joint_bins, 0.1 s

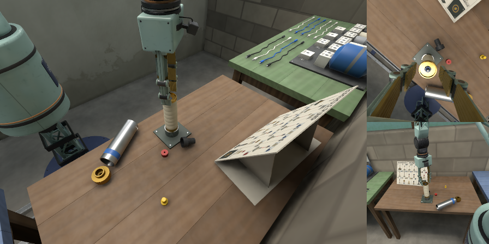R joints 54 41 123 0 16 0, 407 -512 227, 0 0 -100, -81 -59 0, 65. Torso joints 252. Camera 136 -888 584, 44 50 -74, 75 -67 0

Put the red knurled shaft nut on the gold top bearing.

133 125 126 130 134 112 66 128
